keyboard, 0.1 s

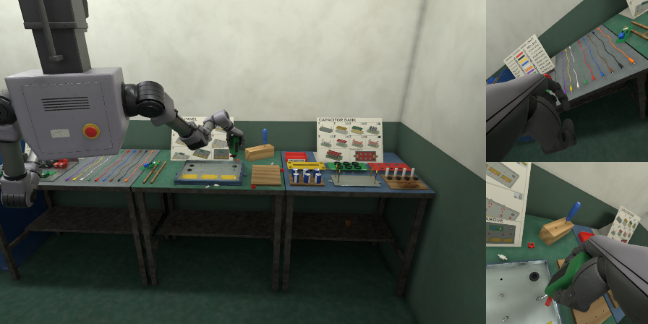R -62 634 1685, -4 100 2, 72 1 70, 35, tips 16 20 124, 23 71 126, 5 71 125, -13 69 121, -32 65 109. L -929 592 1362, 0 100 0, 20 0 -98, 6, tips 16 -31 108, 22 -61 109, 5 -43 74, -11 -40 66, -27 -38 60. Base. Camera 1599, 0 40 92, 100 1 0

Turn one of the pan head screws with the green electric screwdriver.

R> x15 L> x1
